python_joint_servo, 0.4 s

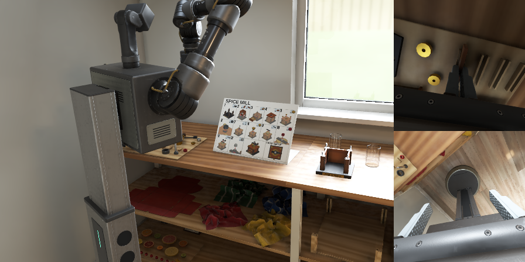R joints 141 7 -89 119 -66 47 -147, 317 -18 468, 0 0 -100, 0 -100 0, 110. L joints 82 71 -124 54 -54 21 14, 384 740 38, 0 -1 -100, 92 39 0, 5. Torso joints 829. Base. Camera -561 -1206 755, 56 76 -33, 79 -61 -6
right.servo_j([2.470, 0.124, -1.558, 2.070, -1.147, 0.822, -2.573])
right.gripper.move(0.110)
left.servo_j([1.440, 1.237, -2.159, 0.949, -0.936, 0.358, 0.240])
left.gripper.move(0.005)
torso.move(0.829)
base.move(0.000, 0.000, 0.000)

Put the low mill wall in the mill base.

right.servo_j([2.468, 0.124, -1.561, 2.067, -1.148, 0.821, -2.578])
left.servo_j([1.649, 1.242, -2.096, 1.006, -1.194, 0.260, 0.339])
left.gripper.move(0.000)
